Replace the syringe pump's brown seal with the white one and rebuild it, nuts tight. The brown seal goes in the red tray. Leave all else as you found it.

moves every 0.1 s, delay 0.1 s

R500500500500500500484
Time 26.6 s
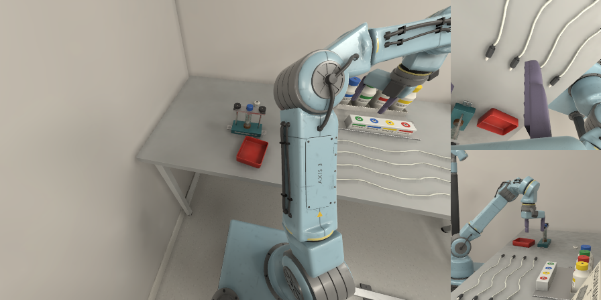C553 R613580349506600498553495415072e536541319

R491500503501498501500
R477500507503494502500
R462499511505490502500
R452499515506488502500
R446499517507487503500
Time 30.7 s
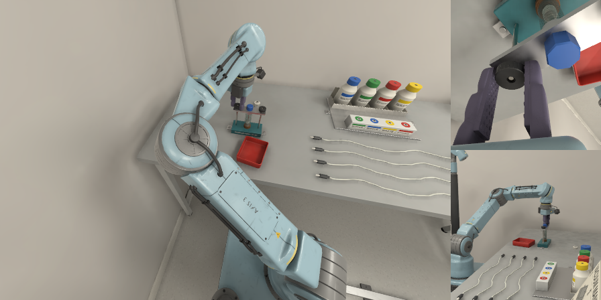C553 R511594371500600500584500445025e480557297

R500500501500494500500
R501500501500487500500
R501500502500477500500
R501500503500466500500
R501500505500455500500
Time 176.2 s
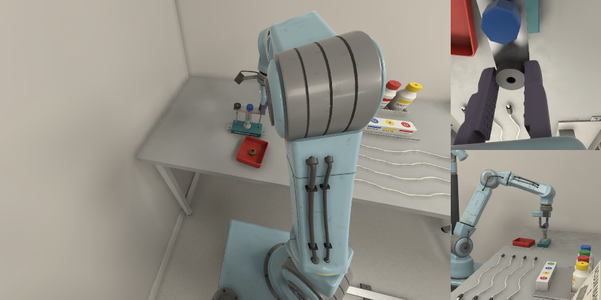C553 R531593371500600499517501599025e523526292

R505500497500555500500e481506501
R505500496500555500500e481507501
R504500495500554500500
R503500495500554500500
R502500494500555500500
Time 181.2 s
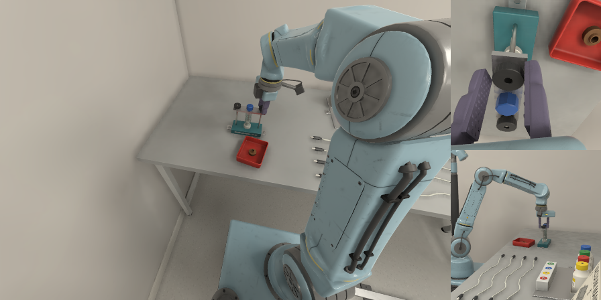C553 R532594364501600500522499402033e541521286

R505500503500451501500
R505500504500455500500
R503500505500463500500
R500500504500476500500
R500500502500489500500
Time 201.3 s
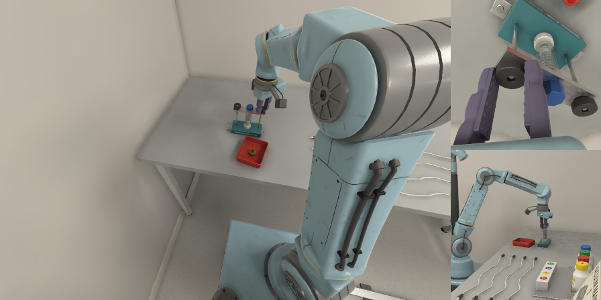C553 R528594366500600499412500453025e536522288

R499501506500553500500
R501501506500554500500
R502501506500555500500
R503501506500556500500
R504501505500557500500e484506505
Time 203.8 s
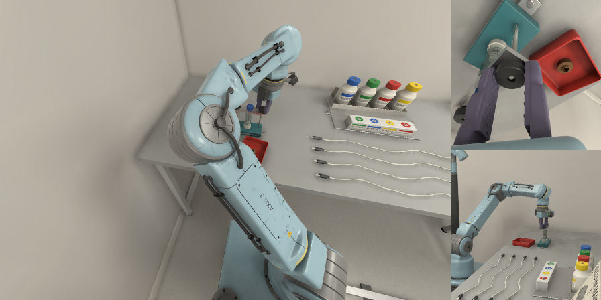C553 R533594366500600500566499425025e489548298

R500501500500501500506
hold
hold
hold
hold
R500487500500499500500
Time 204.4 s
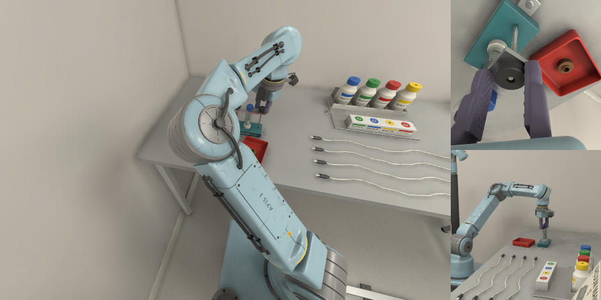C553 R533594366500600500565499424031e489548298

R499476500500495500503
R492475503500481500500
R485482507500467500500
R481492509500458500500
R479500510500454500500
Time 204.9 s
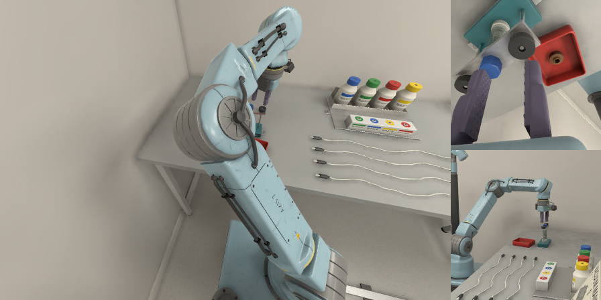C553 R529585367501600499583499445034e495541294

R478504511500454500500
R479504511500454501500
R479505511500453501500
R480506510500455500500
R481508509500462500500
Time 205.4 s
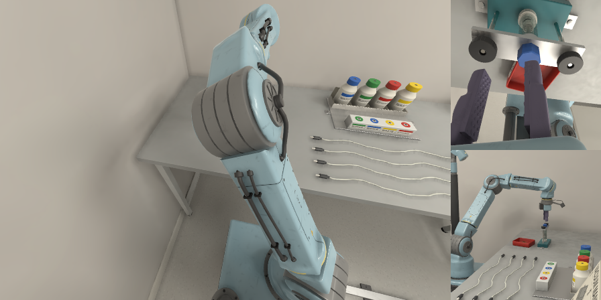C553 R518586373501600499596500529034e503535293

R486512507500471500500
R493515503500484501500
R498515500500495501500
R500509500
hold
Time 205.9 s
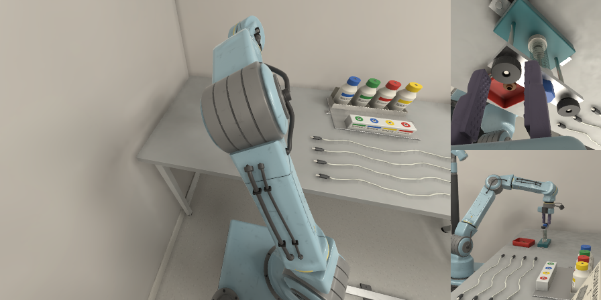C553 R512593375500600500574500568034e505535295

hold
R500501499500500500495
R499502499500500500482
R498501498
R499501499
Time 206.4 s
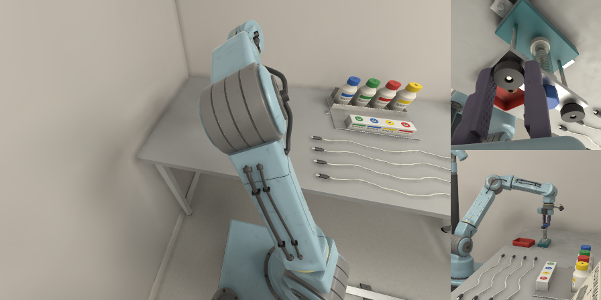C553 R511594375500600499573501568025e505535295

hold
R500500500500503499500
R501500499500514499500
R502501498500527500500
R502501496500540500500e480511498
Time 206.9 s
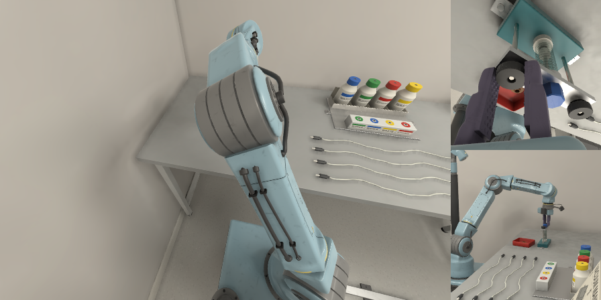C553 R511594374501600499582500557024e503536294

R502501495500550500500
R501501495500554499500
R500500495500553499500
R499500495501547499500
R498500495501541500500
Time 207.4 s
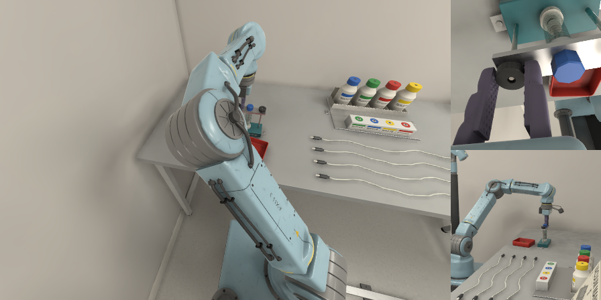C553 R512594372500600499596499471025e492544293

R498501497500532500500e478524506
R499501498499523500500e479527509
R500501499500513499500
R500501500
hold
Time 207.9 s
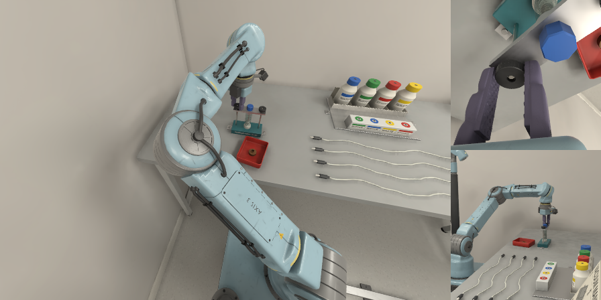C553 R511594370501600500575499433025e482554295

hold
R500501500499501500510
R500501500499501500507
hold
hold
hold
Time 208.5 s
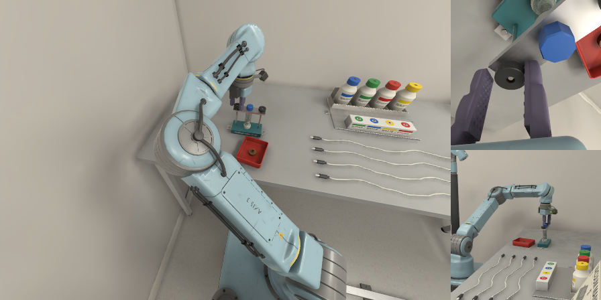C553 R511594370501600499574499432032e481555296

hold
R501487500
R502474499501499501529e508491498
R501465500505498502500
R499466502509496503500
R498468503514493504500
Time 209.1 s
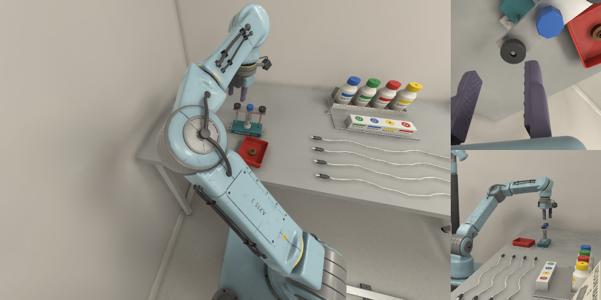C553 R511583370499600504575503434049e484551295

R499472504518491504500
R498476504518491503500
R499479503516492503500
R499485503512494502500
R499490502507497501500
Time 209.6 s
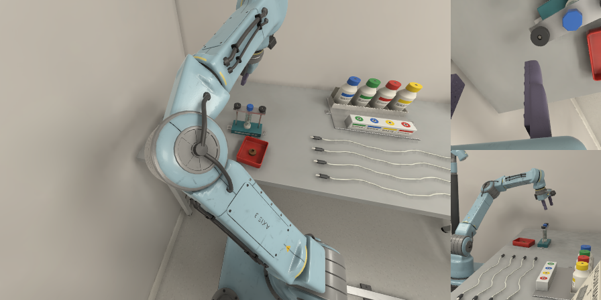C553 R510569372489594533583526451061e484546286

R499496501503499500500
R500499500
hold
hold
hold
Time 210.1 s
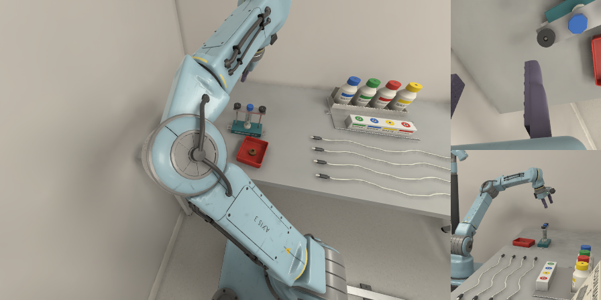C553 R510567372489592537584529454061e484545284

hold
hold
hold
hold
hold
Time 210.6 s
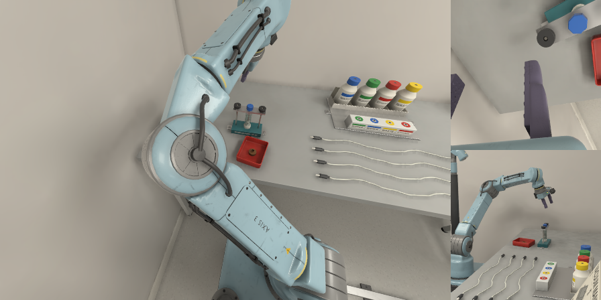C553 R510567372489592537584528454061e484545284

done
